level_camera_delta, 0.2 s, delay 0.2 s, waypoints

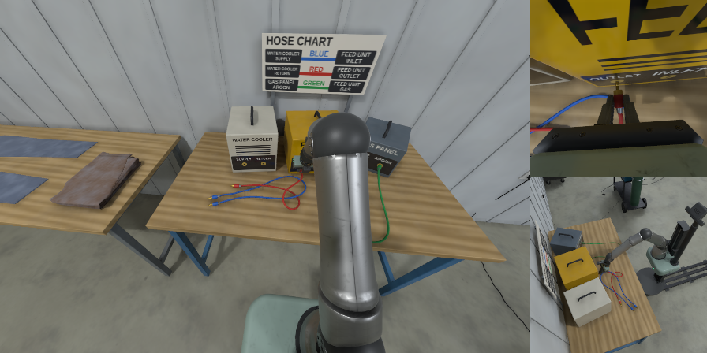R 181 605 647, -1 89 46, 100 0 1, 16. Camera 1516, 0 71 70, 100 0 0

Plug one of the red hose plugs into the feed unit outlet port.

R500500513500499500484
